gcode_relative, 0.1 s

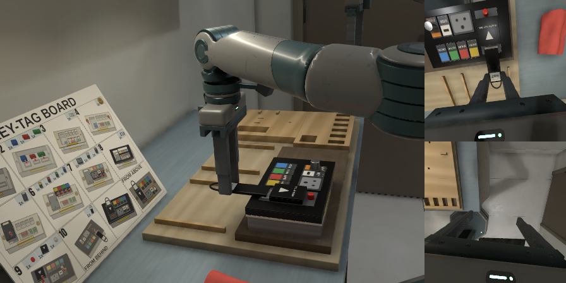R 477 -330 216, 0 0 -100, 0 -100 0, 128. L 548 525 98, 0 0 -100, -13 99 0, 35. Base. Camera 210 1177 469, 46 -81 -36, -88 -46 -7

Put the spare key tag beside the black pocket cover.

T2 G91 G1 X-2.1 Y0.4 Z0.1 A0.0 B0.0 C0.0 S20.7
